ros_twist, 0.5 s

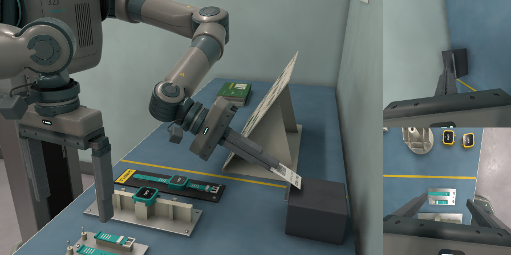R 540 -414 137, 0 0 -100, -100 -8 0, 128. L 778 -98 125, 88 17 -44, -43 -9 -90, 0. Base. Camera 964 -743 472, -47 80 -38, 86 50 -1

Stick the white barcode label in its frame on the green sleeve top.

right_twist: {linear: {x: 0.000, y: 0.000, z: 0.000}, angular: {x: 0.00, y: 0.00, z: 0.00}}
right_gripper: {position: 0.128}
left_twist: {linear: {x: -0.004, y: 0.000, z: 0.050}, angular: {x: 0.00, y: 0.00, z: -0.05}}
left_gripper: {position: 0.000}
cmd_vel: {linear: {x: 0.000, y: 0.000}, angular: {z: 0.000}}
